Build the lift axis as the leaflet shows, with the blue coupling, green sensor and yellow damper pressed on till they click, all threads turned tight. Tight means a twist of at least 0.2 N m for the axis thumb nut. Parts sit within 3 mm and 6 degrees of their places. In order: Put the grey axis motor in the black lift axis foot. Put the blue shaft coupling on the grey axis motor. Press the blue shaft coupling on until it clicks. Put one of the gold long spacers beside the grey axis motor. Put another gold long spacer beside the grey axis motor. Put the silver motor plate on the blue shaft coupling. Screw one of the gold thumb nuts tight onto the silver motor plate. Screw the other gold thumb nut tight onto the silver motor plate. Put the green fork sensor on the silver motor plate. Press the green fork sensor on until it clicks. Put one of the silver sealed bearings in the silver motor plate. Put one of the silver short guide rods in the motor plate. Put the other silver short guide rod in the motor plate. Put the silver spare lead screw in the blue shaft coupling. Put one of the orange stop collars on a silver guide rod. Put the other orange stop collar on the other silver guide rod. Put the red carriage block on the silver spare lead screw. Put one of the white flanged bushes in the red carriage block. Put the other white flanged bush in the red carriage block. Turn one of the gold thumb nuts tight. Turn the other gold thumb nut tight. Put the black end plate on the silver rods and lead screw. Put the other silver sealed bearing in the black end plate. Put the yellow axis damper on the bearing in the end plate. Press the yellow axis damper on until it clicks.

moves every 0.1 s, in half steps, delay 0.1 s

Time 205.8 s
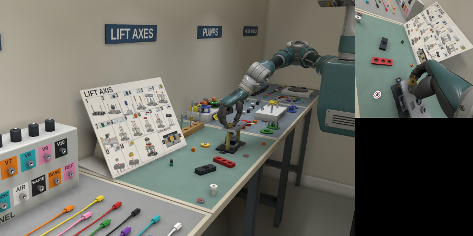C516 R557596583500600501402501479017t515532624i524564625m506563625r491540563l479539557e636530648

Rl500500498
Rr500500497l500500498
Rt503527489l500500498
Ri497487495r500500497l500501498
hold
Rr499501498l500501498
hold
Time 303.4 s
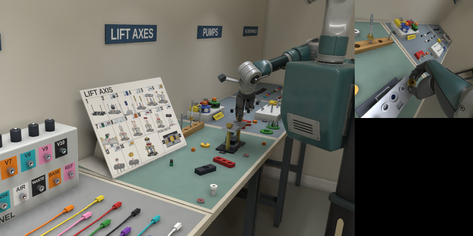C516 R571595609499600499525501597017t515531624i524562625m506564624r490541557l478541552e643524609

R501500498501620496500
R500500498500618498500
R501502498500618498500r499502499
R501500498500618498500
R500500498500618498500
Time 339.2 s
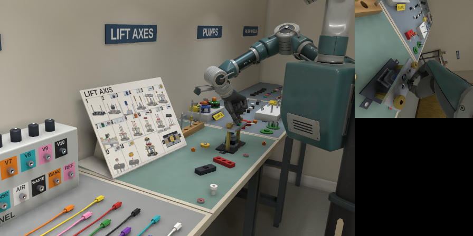C516 R568596594538590479548500588001t517535624i516559625m506545563r490543556l478542551e608513599

R502500493500502500500
R502500493500514500500
R504502491500522500500
R502502491493506498500
R500504492489482497500
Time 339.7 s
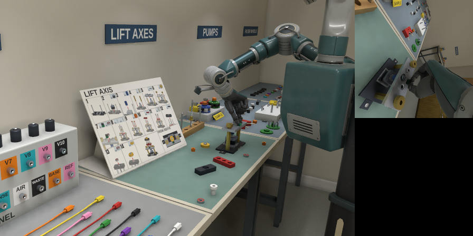C516 R568596594536590477555500584001t516535624i516559625m506545563r490543556l478542551e608514599

R498504492489470498500
R496504493494470499500
R497506497493492498500
R500508500491514496500
R502506500500518498500
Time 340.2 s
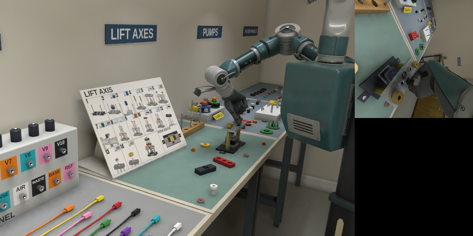C516 R568596593542588477541505591001t516535623i516559625m506545563r490543556l478542551e609514599

R501506496511508503500
R501506496514502505500
R502506500512500505500
R500506500
R500506500
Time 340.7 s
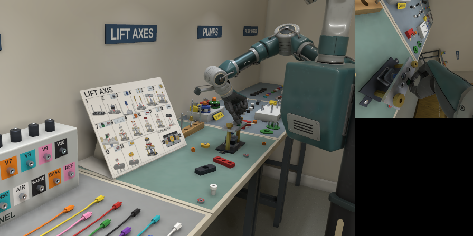C516 R568596593538590478548501588002t514535623i516558625m506545563r490543556l478542551e608514599

hold
Rt506515496
hold
R501498498
R500492498
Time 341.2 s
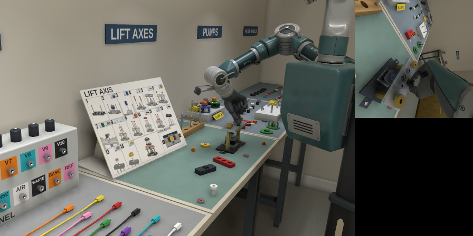C516 R568596594538590479548500588002t513534624i517558625m506545563r490543556l478542551e608514599

R500488498
R500486498
hold
hold
hold
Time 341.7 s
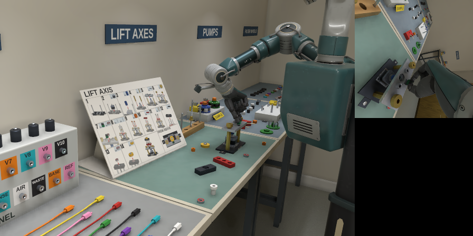C516 R568594594538590479548500588002t517534624i517558625m506545563r490543556l478542551e609513599

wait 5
R501502498493500504500
R502506500487500507500
R502510500
R501510498497500503500
R499508496
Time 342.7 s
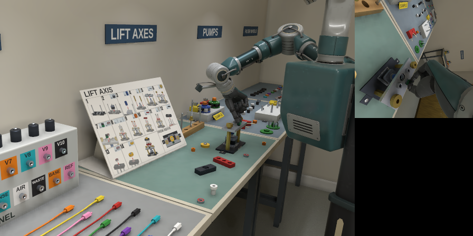C516 R568595594535590474548507588002t517534624i517558625m506545563r490543556l478542551e612514600

R499506496
hold
hold
R500502498
R498500500
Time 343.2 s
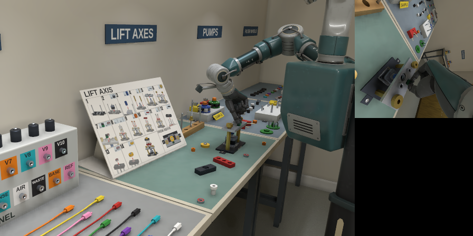C516 R568596594534590474548507588002t516534624i517558625m506545563r490543556l478542551e612514601

R498500500
R498500500
R498500500500494500500t504516494
R498500500500492500500
R500500500504504501500
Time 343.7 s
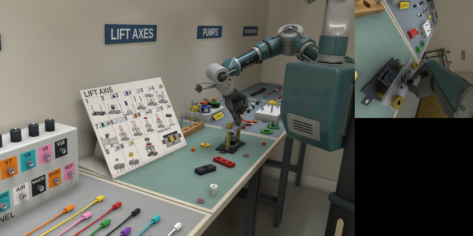C516 R568596595535590474546508588002t516534624i517558625m506545563r490543556l478542551e612514601

R500498500509518502500
R501500496511506503500e494488493
R501500494514486505500
R501500494512488505500
R501502496507502504500
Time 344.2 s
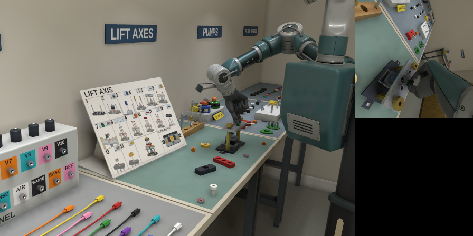C516 R568596595532593480546503589002t517534624i517557625m506545563r490543556l478542551e611512600

R501502496504506501500
R502502493
hold
hold
hold
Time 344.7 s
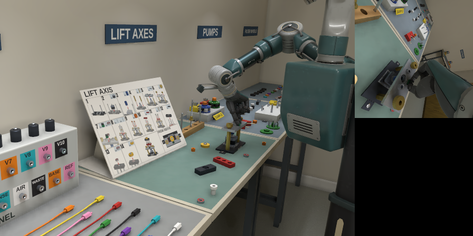C516 R568596594531594484547500588002t517534624i517557625m506545563r490543556l478542551e611512599

Rt501509498i501492498
Rt499500500i500499500
Rt500499500i500501500
Rt500498500i500501500
Ri500502499
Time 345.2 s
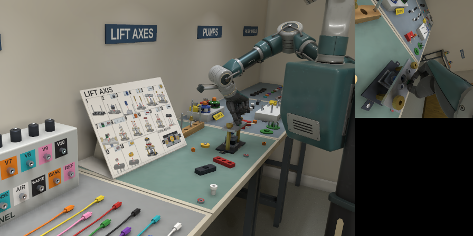C516 R568596594531594483547500588004t517532624i517559626m506545563r490543556l478542551e611512599

Rt501498500i500503500
Rt500497500
Rt499498500i499503500m500500502r500499502l500499501
Ri499503500m500501504r500498506l501497503
Rm500500505r500499504l500499504
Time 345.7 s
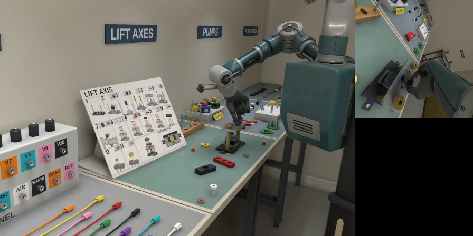C516 R568596594531594483547500588009t517529624i516562625m506545563r490543556l478542551e611512599

R500496498500500502500t499500500m500498508r500497504l501499503
R499492496503500505500m500497505r500499505l501500505
R501488496504502509500i499500500m500499504
R503486495508502515500m500500502l500500504
R503486495511500518500r500500502
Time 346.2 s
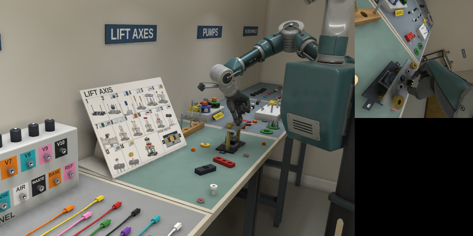C516 R568595594528595485547500588010t516529624i516565625m507543572r490540564l479539557e613511599

R503488495511500520500m500500502r500500501
R503490495511500518500
R503492495511500520500
R503492495511500520500
R505494495511500520500
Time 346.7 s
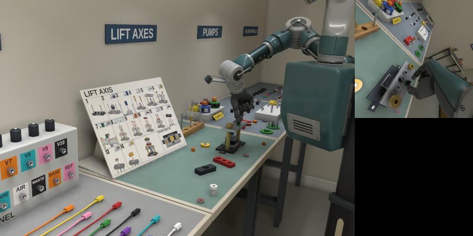C516 R568593594511599494547500588010t516529624i515565625m507543574r490540566l478539559e619507600

R503494495508500517500
R501496496504500509500
hold
hold
Rt500505500i501495500
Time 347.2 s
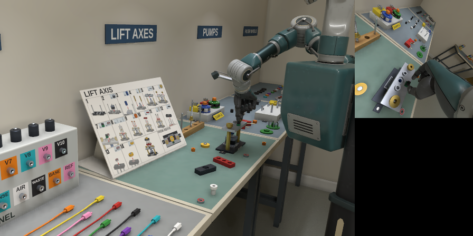C516 R568592594500600499547501588010t516529624i515565625m507543574r490540566l478539559e623506601

hold
Rt500505500i501494500
Rt499505500i500495500
Rt499504500i500495500
Rt499505500i500494500
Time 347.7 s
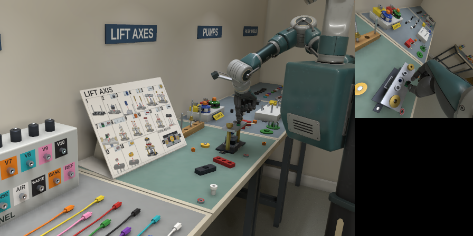C516 R568592594500600499547501588001t515535625i516559626m507543574r490540566l478539559e623506601

Rt500505500i501494500
Rt500505500
R501502498t501502499i501496499
R501506498t501507497i501491497m500500499r500500499l501500499
R500508498t501511496i502487496m500500497r500500497l501500497
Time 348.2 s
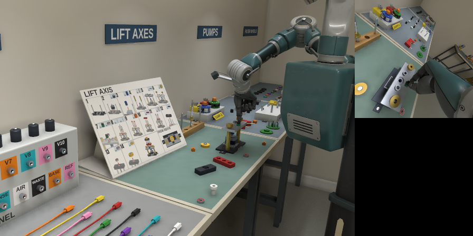C516 R569592594500600499547501588000t515540625i517553626m507543574r490540566l478539559e623506601

R499508496t500506498i501494498
R499508496m500500497r500500497
R501508496t500504499i500499499m500500497r500501498l500501498
R501510496t501510497i501492497r500501498
R501512496t501512497i501490497m500500497r500501498l500501498
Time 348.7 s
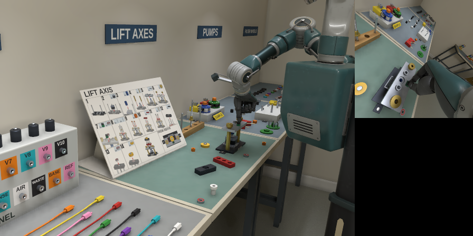C516 R569593594500600499547501588000t515540624i517550625m507543570r490540562l479540556e622507601

R501516496t502513496i502489496r500501498l500500498
R501520496t501514496i502488496m500500497r500501497l500500498
Rt502514496m500500497l500501498
Ri502487495r500501497l500501498
R503520495m500501498l500501498
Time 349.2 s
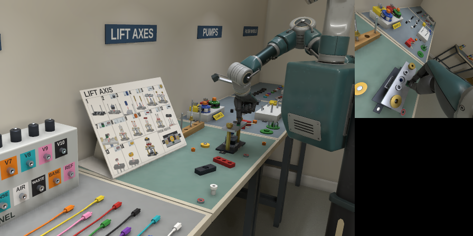C516 R568594594499600500547500588000t514541624i517551625m507543566r490542559l478541553e622507601

Rm500501498
Rr500501499
R503514495m500501499
R501506498
R501500498
R499492496t502513495
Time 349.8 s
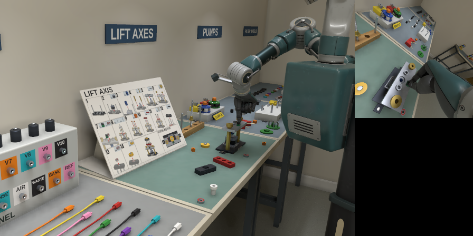C516 R568594594499600499547501588000t514541625i517551625m507545563r490543556l478542551e623507601

R499486496
R499482496t501502499i500501500m500499503r500499503l501499502
R501478496m500499506r500498505l501498505
R501476496t501504499i500499500m500499508r500498506l501498506
R500480498m500500506r500499505l500499505
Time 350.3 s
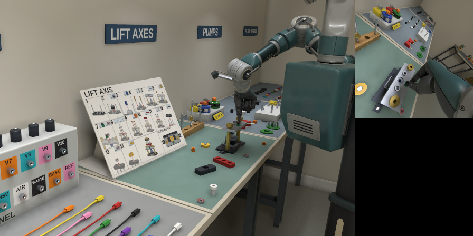C516 R569590594500600499547501588000t514539625i517551625m507544566r490542559l479541553e624505601

R500490498t501508498i501496499m500500504r500499504
Rt502514495i502488495m500500498r500500499l500500499
Rt501510497i501491497r500500497l501501498
Rt501506498i501495498
Rm500500497r500501498l500500498
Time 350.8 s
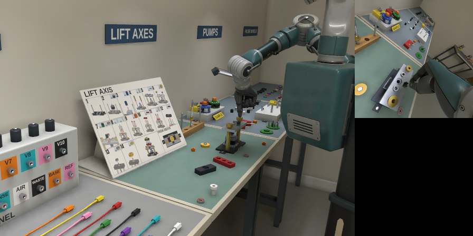C516 R569588594500600499547501588000t514542624i517552626m507544570r490540562l479540557e624504600

Rt501503499i501498500l500500498
Rt501492502i499512503m499500500
Rt500474502i498535503m500500503r500500501l501500500
Rt498458501i498547500m500500506r500499503l500500502
Rt500455496i499544495m500500506r500498504l500500503
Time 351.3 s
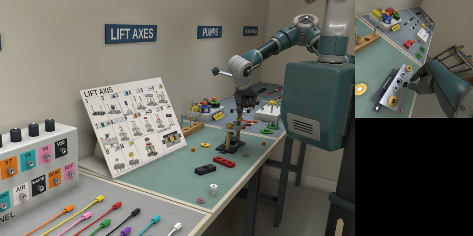C516 R569588594500600499547501588005t515532626i516562628m506544568r491541560l479540554e624504600

Ri500527495m500499503l500500503
Ri500513496m500500502r499500502
Rr500500502l500500502
Rt501499500i500502499
Rr500500501l500499501
